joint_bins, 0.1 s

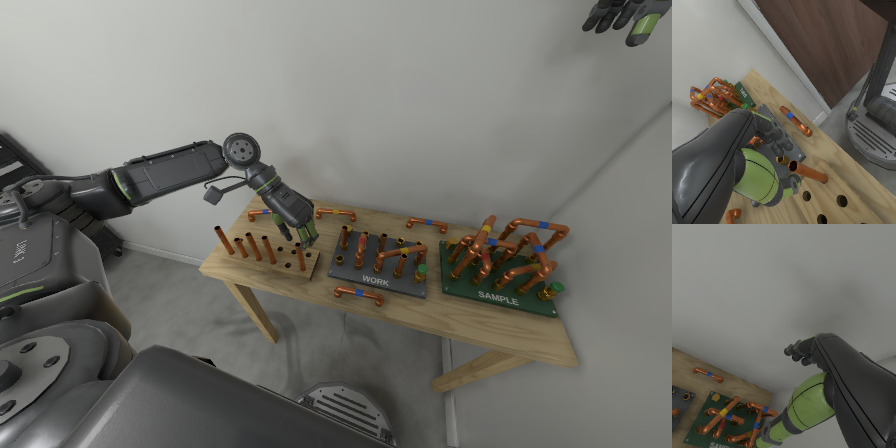R joints 129 26 -82 60 -94 99 -144, 551 -180 522, 0 0 -100, 100 -4 0, 96, tips 15 -12 123, 21 106 124, 4 106 125, -13 107 122, -28 104 102. L joints 77 67 -77 108 119 -73 -64, 384 222 139, 0 -3 -100, 17 98 -3, 30, tips 15 -24 124, 23 -69 126, 6 -69 125, -10 -40 66, -22 -39 59. Torso joints 458. Base. Camera 99 27 560, 64 22 -74, 32 -95 0

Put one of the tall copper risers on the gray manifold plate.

128 128 128 128 128 128 128 255 128 128 128 128 128 128 128 128 128 128 128 128 128 128 128 124 127 127 126 127 130 125 61 128 124 128 127 133 129 128 132 128 128 128 128 128 128 128 128 128 128 128
